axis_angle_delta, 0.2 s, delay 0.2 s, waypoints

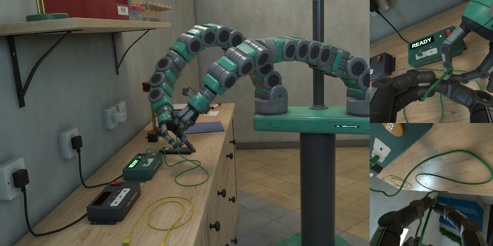R 743 -402 885, 60 54 -59, -80 43 -42, 42, tips 0 -7 144, 12 96 134, -12 8 145. L 767 -372 950, 31 -60 -74, -93 -4 -36, 0, tips 0 7 129, 12 -2 130, -12 -2 130. Camera 1986 240 1279, -88 -42 -22, -42 91 -8

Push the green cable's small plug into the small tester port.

right position: -0.1 -0.1 -0.1; rotation: 0.01 -0.32 0.95 0.8; gripper: 2.6; thumb: 0.0 1.6 -0.8; index: 0.0 0.0 0.0; middle: 0.0 -2.4 -1.4
left position: 0.0 0.0 0.0; rotation: 0.62 0.73 -0.29 0.2; gripper: 0.0; thumb: 0.0 -0.1 -0.1; index: 0.0 0.1 -0.1; middle: 0.0 0.2 -0.1
